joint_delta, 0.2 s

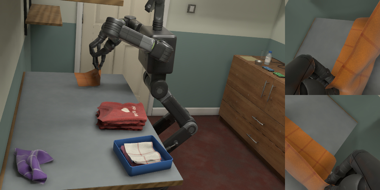R joints 117 85 -115 137 72 -62 46, 352 -280 125, -12 5 -99, 97 21 -11, 0, tips 15 40 126, 22 50 126, 4 48 127, -12 47 121, -27 49 109. L joints 115 6 -109 121 69 -73 93, 349 -52 124, -3 18 -98, -91 40 10, 0, tips 14 -45 124, 23 -55 127, 4 -52 126, -12 -47 121, -27 -49 109. Torso joints 274. Base. Camera 583 1817 784, -26 -88 -40, -97 23 13

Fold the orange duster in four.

R506470486473510507502501t501513495i499493497m501495498r500500500l500501500 L493504498478513506481500t503480491i497515494m501507496r500500500l500500500 T501 B500500500
